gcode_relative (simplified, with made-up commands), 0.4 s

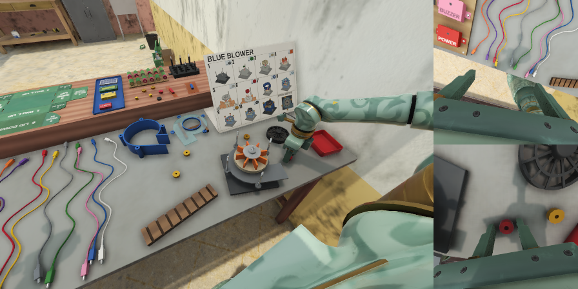R 354 -492 18, 0 0 -100, 29 -96 0, 40. L 448 347 292, 0 0 -100, 0 -100 0, 110. Base. Head -31 47. Camera 146 -41 524, 58 -35 -73, -51 -86 0

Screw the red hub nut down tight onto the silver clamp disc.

T1 G91 G1 X-0.4 Y-0.4 Z-4.5
